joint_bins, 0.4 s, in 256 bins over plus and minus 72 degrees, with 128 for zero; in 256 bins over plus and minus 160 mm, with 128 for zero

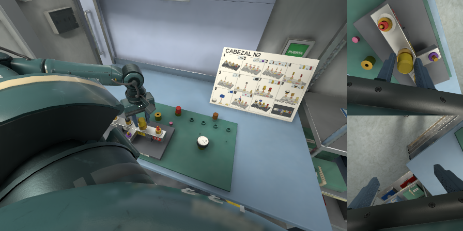R joints 115 57 -93 121 -69 98 -114, 357 -214 330, 0 0 -100, 0 100 0, 110. L joints 91 105 -109 126 -102 76 -82, 261 440 116, -1 1 -100, -97 26 1, 37. Torso joints 495. Base. Head 47 46. Camera 84 59 564, 47 51 -72, 73 -68 0

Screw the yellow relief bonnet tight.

128 128 128 128 128 128 128 255 133 129 124 128 128 130 218 86 127 128 128 128 128 128
